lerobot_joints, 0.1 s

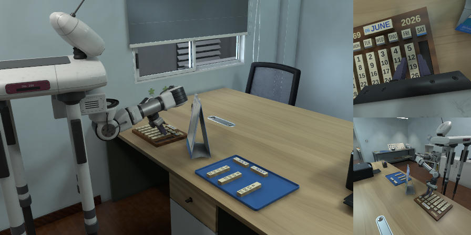R joints -3 104 -109 107 -111 72 102, 632 412 803, 46 12 -88, 25 -97 0, 29. Torso joints 570. Base. Camera 64 -1351 1558, 33 88 -34, 93 -36 -3
{"j1.pos": -3.0, "j2.pos": 103.9, "j3.pos": -108.5, "j4.pos": 106.9, "j5.pos": -111.1, "j6.pos": 71.9, "j7.pos": 101.6, "grip.pos": 26, "t1.pos": 570.4, "forward.pos": 0.0, "left.pos": 0.0, "turn_left.pos": 0.0}

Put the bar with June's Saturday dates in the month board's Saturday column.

{"j1.pos": 2.0, "j2.pos": 106.4, "j3.pos": -105.8, "j4.pos": 112.0, "j5.pos": -108.1, "j6.pos": 72.5, "j7.pos": 100.5, "grip.pos": 26, "t1.pos": 570.4, "forward.pos": 0.0, "left.pos": 0.0, "turn_left.pos": 0.0}
